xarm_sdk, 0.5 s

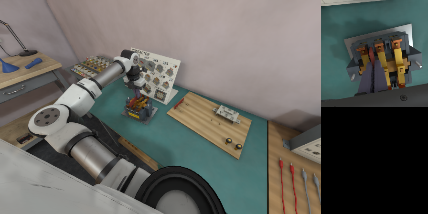R 668 329 121, 0 1 -100, -10 -100 -1, 3. Base. Head 20 47. Camera 245 27 552, 64 23 -73, 34 -94 0
arm.set_servo_cartesian([667.7, 329.3, 121.4, -179.7, 0.0, -5.5])
arm.set_gripper_position(23)
base.move(0.0, 0.0, 0.0)
head.move(19.8, 47.0)

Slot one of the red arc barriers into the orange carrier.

arm.set_servo_cartesian([667.7, 329.5, 113.0, -179.8, 0.0, -5.6])
arm.set_gripper_position(0)
base.move(-0.1, 0.1, 0.0)
